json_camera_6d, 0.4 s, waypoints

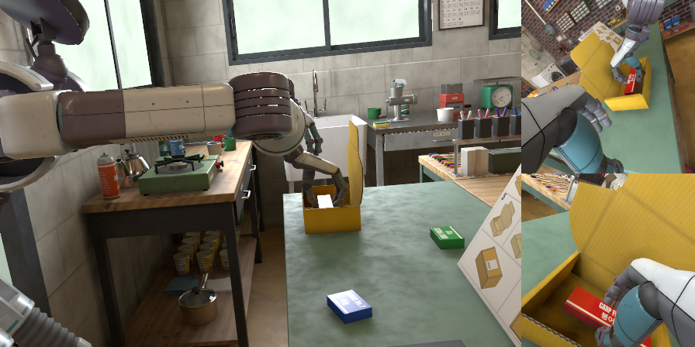R 192 85 1357, 16 96 22, 98 -14 -11, 35, tips 21 28 153, 30 83 154, 6 84 154. L 156 -74 1622, 14 98 15, -50 -6 86, 60, tips 22 -18 153, 30 -98 155, 6 -98 154. Base. Camera 1280, -9 -97 -23
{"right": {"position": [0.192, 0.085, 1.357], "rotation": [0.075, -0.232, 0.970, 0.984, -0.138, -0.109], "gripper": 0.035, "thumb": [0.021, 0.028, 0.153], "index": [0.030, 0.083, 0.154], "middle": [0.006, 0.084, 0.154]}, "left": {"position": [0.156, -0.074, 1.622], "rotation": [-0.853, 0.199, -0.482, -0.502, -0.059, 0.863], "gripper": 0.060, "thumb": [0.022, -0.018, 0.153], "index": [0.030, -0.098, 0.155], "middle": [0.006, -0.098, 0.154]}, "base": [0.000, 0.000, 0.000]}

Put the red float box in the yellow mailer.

{"right": {"position": [0.195, 0.111, 1.363], "rotation": [0.074, -0.236, 0.969, 0.984, -0.139, -0.109], "gripper": 0.021, "thumb": [0.022, 0.029, 0.153], "index": [0.031, 0.082, 0.154], "middle": [0.006, 0.084, 0.154]}, "left": {"position": [0.156, -0.073, 1.623], "rotation": [-0.853, 0.199, -0.483, -0.502, -0.059, 0.863], "gripper": 0.060, "thumb": [0.022, -0.018, 0.153], "index": [0.030, -0.098, 0.155], "middle": [0.006, -0.099, 0.155]}, "base": [0.000, 0.000, 0.000]}
